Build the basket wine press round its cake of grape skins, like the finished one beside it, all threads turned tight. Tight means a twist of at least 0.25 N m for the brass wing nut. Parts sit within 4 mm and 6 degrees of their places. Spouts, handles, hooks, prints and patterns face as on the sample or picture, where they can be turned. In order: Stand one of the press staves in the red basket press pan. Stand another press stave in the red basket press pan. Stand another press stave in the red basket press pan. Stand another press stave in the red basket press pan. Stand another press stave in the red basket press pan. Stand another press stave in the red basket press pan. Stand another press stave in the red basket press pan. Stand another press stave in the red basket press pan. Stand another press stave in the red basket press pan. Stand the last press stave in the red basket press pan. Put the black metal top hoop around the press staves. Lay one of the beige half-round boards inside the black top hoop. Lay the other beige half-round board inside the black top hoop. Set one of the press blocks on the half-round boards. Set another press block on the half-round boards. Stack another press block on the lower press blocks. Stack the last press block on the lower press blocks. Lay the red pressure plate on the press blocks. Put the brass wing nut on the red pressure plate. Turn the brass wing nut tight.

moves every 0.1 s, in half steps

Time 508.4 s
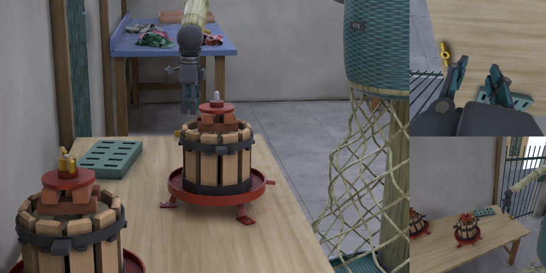C516 R489616748500600499485499401050e513489842

R483550611503470500500e550540579
R483552608503472500500
R484552599502476501500
R489548578500482500500
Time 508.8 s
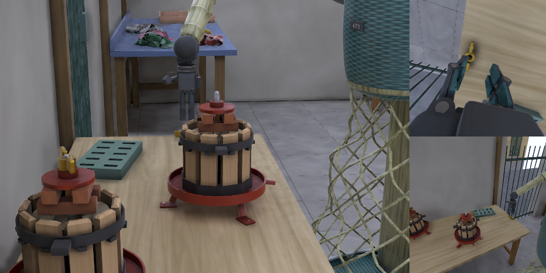C516 R485627770500600500505500400050e523497858

R493540551500490500500
R497528525502494501500
hold
R500500500
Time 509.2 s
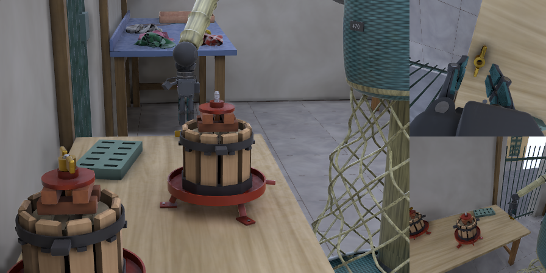C516 R484632775500600500509500400050e526500861

hold
hold
hold
hold
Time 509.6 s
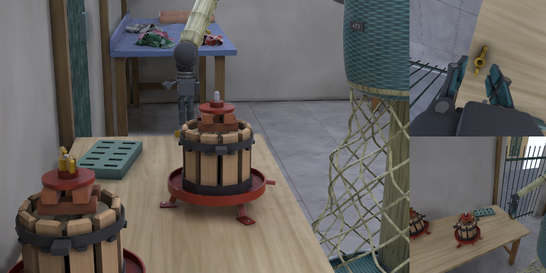C516 R484632775500600500509500400050e526500861

R501498496
hold
hold
hold
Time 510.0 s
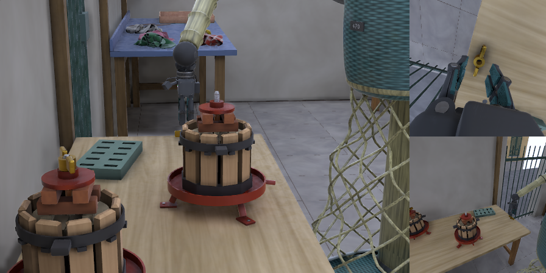C516 R484632775500600500509500400050e525500860

R505516496500502500500e491506491
R507536493e483514483
R506546495500502500500
R502544497
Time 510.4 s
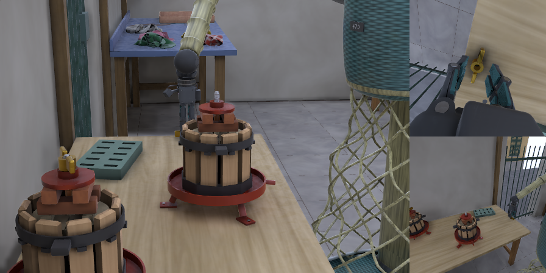C516 R485640774500600500507500400050e522502857

R502538501
R502528501
R501514498
hold
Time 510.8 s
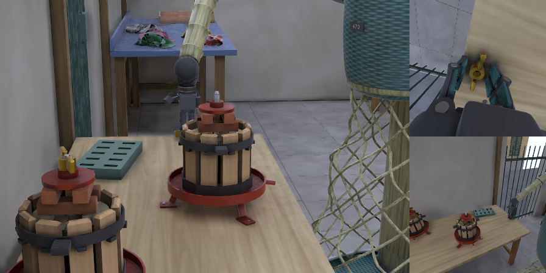C516 R485645774500600500507500400050e519503853

hold
R500498500500500500460
R500498500500500500460
R501498498500500500460
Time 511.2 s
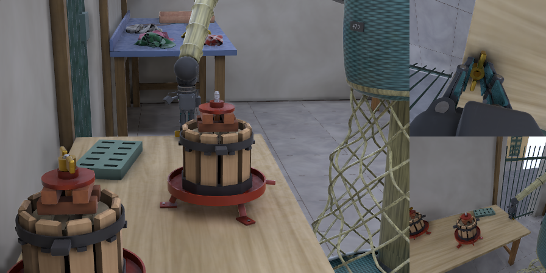C516 R485645774500600500507500400025e519503854

R501500498500500500473
hold
hold
R501478498
R501458496e518488520
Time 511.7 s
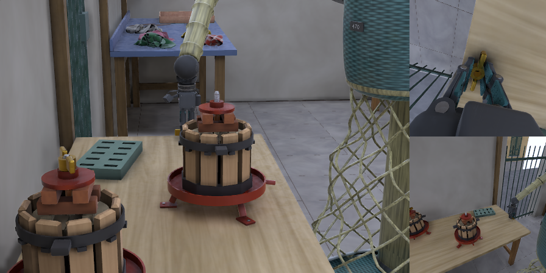C516 R485642774500600500507500400025e520502854

R504444476500502500500e510486510
R508438450502504501500e494482488
R513434419502508501500e475472463
R515432395500510500500e459462440
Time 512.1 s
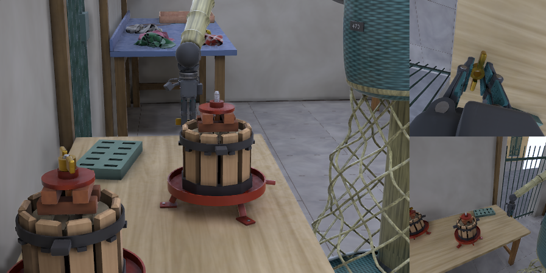C516 R487629761499600500503500400025e519498853

R518434388500512497500e453460428
R517436385498512499500e453462418
R519440386500514500500e455462417
R518438383500516500500e459460412
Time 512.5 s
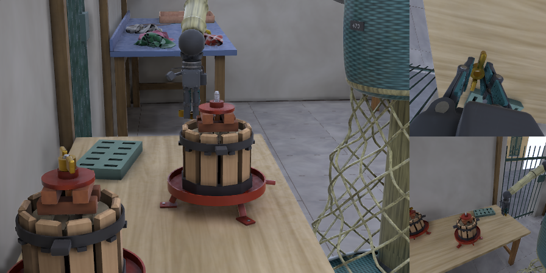C516 R491616737500600501493501400025e509489836

R518440383498516499500e463464410
R518438383498516499500e467464408
R519440386500516500500e471464409
R517440385499518502500e476462402
